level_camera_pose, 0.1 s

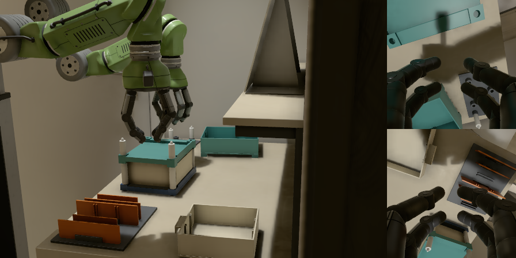R -95 235 886, 0 100 0, -98 0 -18, 14, tips 18 -15 147, 18 15 147, -18 15 146, -18 -15 147. L -69 301 1311, -1 100 0, -82 -1 57, 27, tips 19 22 147, 18 -21 147, -18 -21 146, -18 21 147. Base. Camera 447, -1 25 97, 100 2 0
R476559472500600500402500482014t500500500i500500500m500500500r500500500 L483575578499600500418499557027t500500500i500500500m500500500r500500500 B500500500

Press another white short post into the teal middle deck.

R476559472500600500402500482015i500501500 L487577590500600501418499557027i500499500
